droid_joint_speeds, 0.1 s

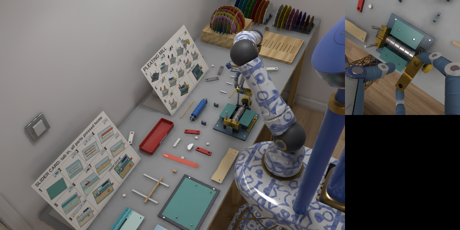R joints 13 42 -53 99 41 77 8, 357 -292 177, -1 31 -95, 0 -95 -31, 62, tips 0 -23 142, 42 17 146, -44 19 146. Torso joints 580. Base. Camera -65 815 1290, 42 -54 -73, -84 -53 -9

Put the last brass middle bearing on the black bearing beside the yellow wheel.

[0.43, 0.25, 0.24, -0.40, 0.10, 0.56, -0.03, 0.67, 0.000, 0.000, 0.000, 0.000, 0.000, 0.000, 0.000, 0.000, 0.000, 0.000, 0.000, 0.000, 0.00]
